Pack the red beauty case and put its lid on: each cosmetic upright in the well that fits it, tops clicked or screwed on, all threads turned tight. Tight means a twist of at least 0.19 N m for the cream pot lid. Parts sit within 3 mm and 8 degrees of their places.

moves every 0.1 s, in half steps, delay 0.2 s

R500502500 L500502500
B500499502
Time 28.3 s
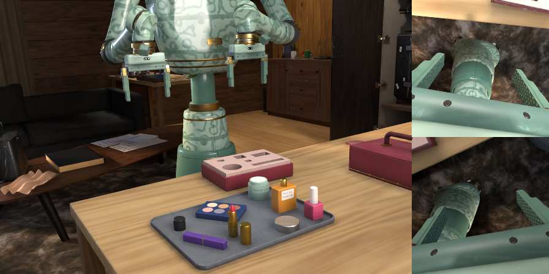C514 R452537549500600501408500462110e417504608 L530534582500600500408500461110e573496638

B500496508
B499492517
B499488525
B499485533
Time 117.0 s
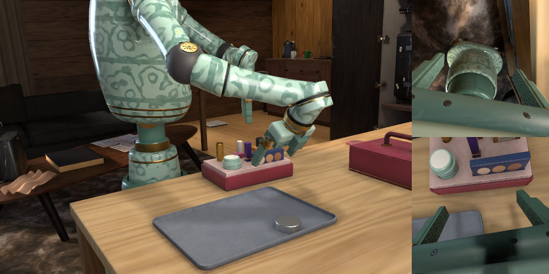C514 R535575499467579551584499555110e485510480 L531569608500600500503500400110e516513679

R496518399473482478500
R498518398474484477500
R498518398473484476500
R499518399473482476500
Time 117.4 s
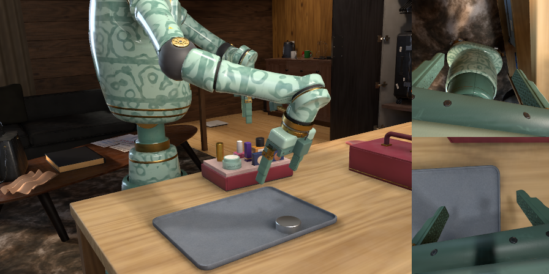C514 R534578477475592530575500566110e481507477 L531569608500600500503500400110e516513679

R499516402476482476500
R500522406477484477500
R499534421481486479500
R501534446485490484500
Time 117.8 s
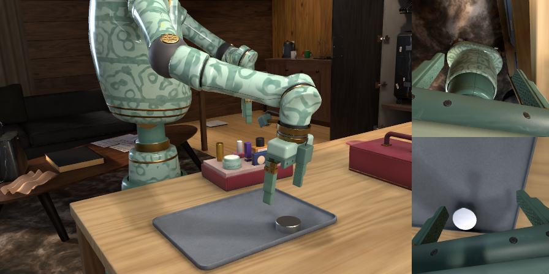C514 R534582455489599510566500575110e476505474 L531569608500600500503500400110e516513679

R500518476
R500506494
hold
R500504500
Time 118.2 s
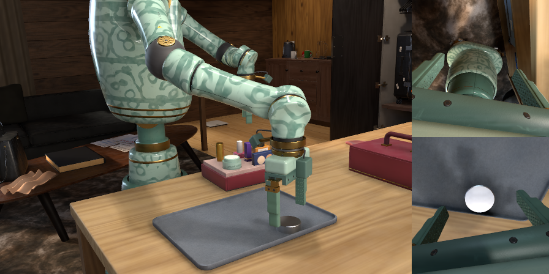C514 R534587443499600500560500580110e475506474 L531569608500600500503500400110e516513679

R500504500500500500460
R500504500500500500460
R500502500500500500460
R500502500500500500484
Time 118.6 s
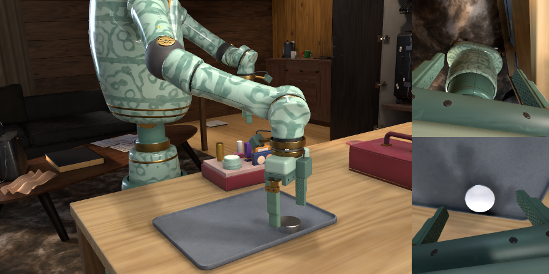C514 R534587443500600500560500580110e475506474 L531569608500600500503500400110e516513679

hold
hold
R500510500500502500500
R499524499501502499500
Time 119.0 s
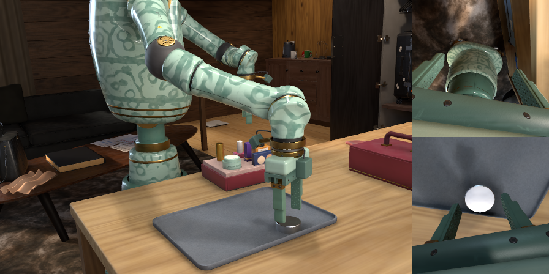C514 R534587443500600500560500580065e475506474 L531569608500600500503500400110e516513679

R499532499
R500532500
R500522500
R501510501
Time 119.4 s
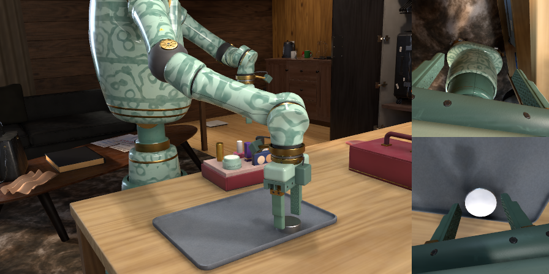C514 R534591443500600501561499579065e476508476 L531569608500600500503500400110e516513679

hold
hold
hold
R500502497500500500460
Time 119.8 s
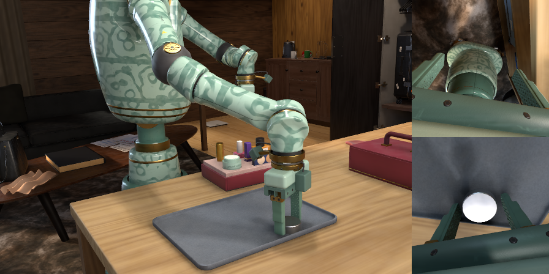C514 R534594443500600500561500579065e478510478 L531569608500600500503500400110e516513679

R499502499500500500460
R500502500500500500460
R500502500500500500490
R500490503500500500490
R498466507497498500490
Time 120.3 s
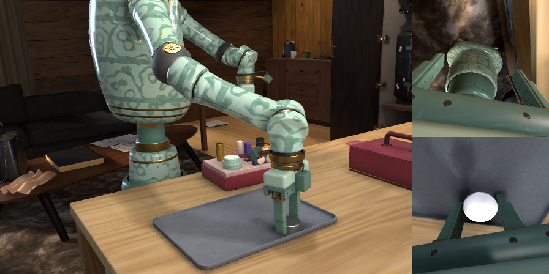C514 R533594443500600500561500579050e478510477 L531569608500600500503500400110e516513679

R491454524497490500500e449472470
R481460551500476500500
R476470572501468501500
R474478582501466501500
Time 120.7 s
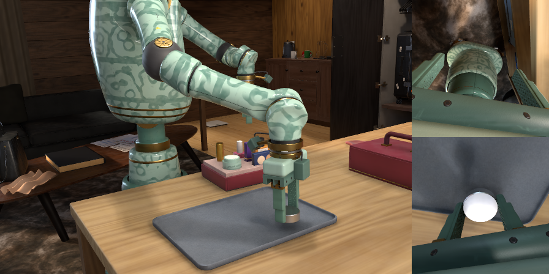C514 R533587446500600499558501581050e471506474 L531569608500600500503500400110e516513679

R472484583503466500500
R471484585503464500500
R471482585503464503500
R472482583501466501500
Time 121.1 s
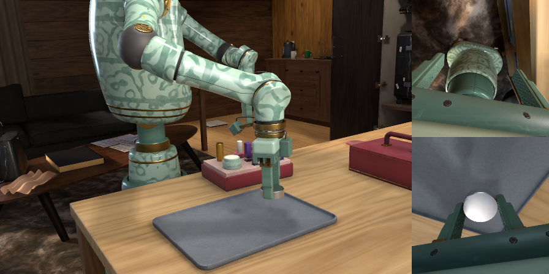C514 R527581462501600498536501593050e461498468 L531569608500600500503500400110e516513679

R472484583501466501500
R472484583501464501500e495472491
R472484583501464501500e498480494
R474484582501466501500e500484494
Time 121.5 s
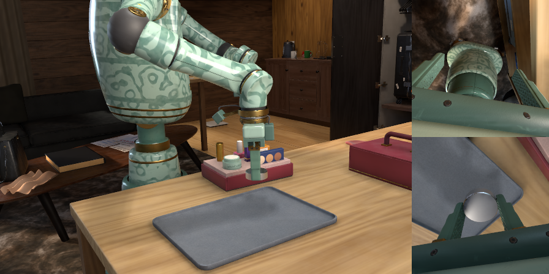C514 R521577480500600499511501599050e458490465 L531569608500600500503500400110e516513679

R472482580500466500500e503492497
R472482580500466500500e503502500
R474484579501466501500e504514504
R474486576501468501500e507522507
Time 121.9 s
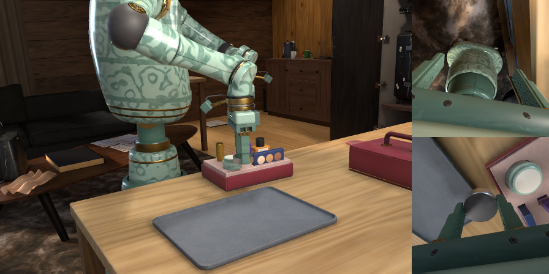C514 R514572498501600499484501599050e457489465 L531569608500600500503500400110e516513679

R481496560501476501500e502528509
R491516526
R498524504
R500514500
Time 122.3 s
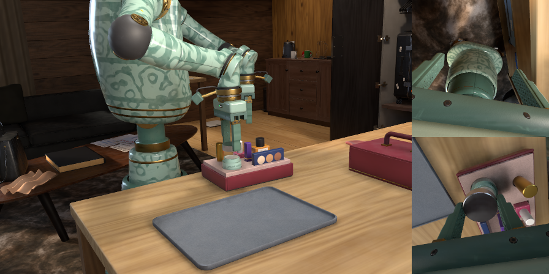C514 R509569513500600499462501592050e458495467 L530569608500600500503500400110e516513679

hold
hold
R500512500499498499500
R497522500
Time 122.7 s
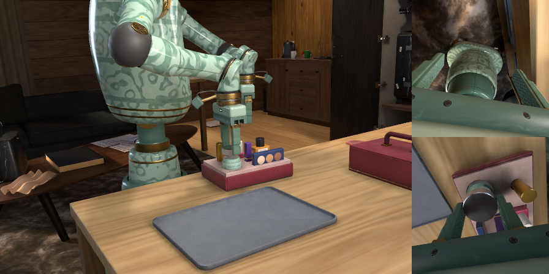C514 R509572514500600500461500592050e457498468 L531569608500600500503500400110e516513679

R497520500
R500514500501500499500
R501514501
R500514500
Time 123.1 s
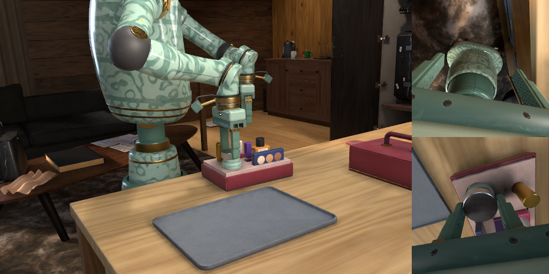C514 R509575514500600499460501592050e456500469 L531569608500600500503500400110e516513679

R500512500
R499512499500508500500
R499512499500544500500
R499512499500582500500e488518511
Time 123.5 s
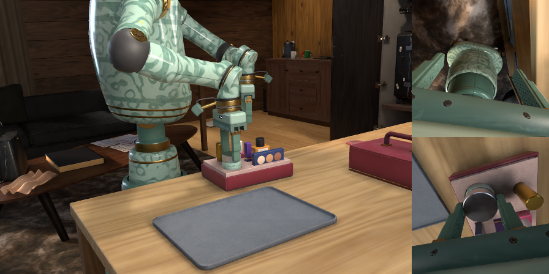C514 R509576514501600500460500592050e456501470 L530569608500600500503500400110e516513679

R497512500500598500500e485522513
R497512500500602500500e487520512
R497512500500602500500e488520513
R497510500500602500500e488520513
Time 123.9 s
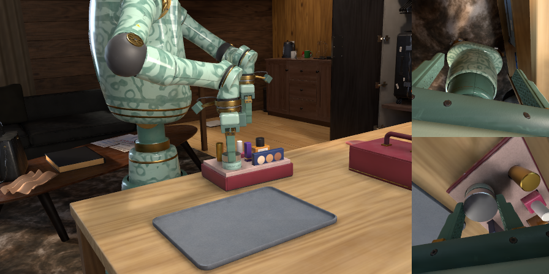C514 R509576514501600500510500599050e454504471 L530569608500600500503500400110e516513679

R497510500501602501500e488520513
R497510500501604501500e488520513
R497510500501604501500e488518513
R497510500503604500500e486518515
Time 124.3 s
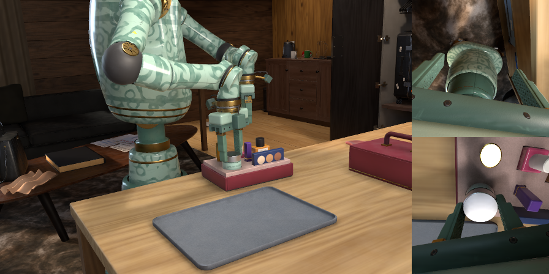C514 R509576514500600499577500564050e451508474 L530569608500600500503500400110e516513679

R497510500503604500500e486518515
R497510500501602499500e488518516
R497510500500604500500e487520519
R497510500503602500500e487518519
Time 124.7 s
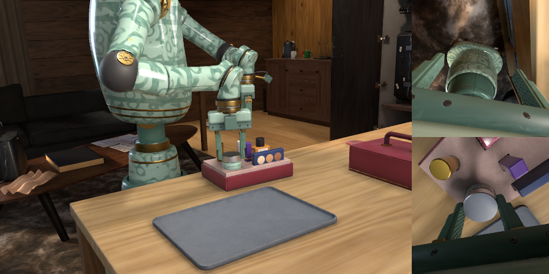C514 R509577514500600500600500492050e448513477 L530569608500600500503500400110e516513679

R497510500503602500500e487518519
R497510500503604500500e487520522
R497510500503602500500e487520522
R497508500503604500500e487520522
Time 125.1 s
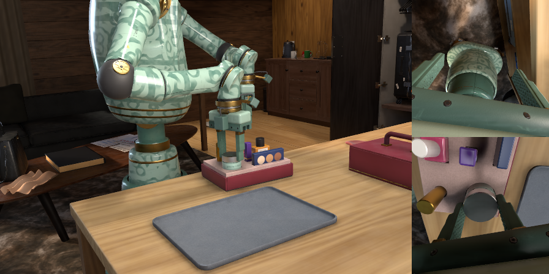C514 R509577514500600500565500424050e445517482 L531569608500600500503500400110e516513679

R497508500503604500500e489520523
R499508501501604499500e488520526
R499508501501604499500e488520526
R499508501503604500500e490520528
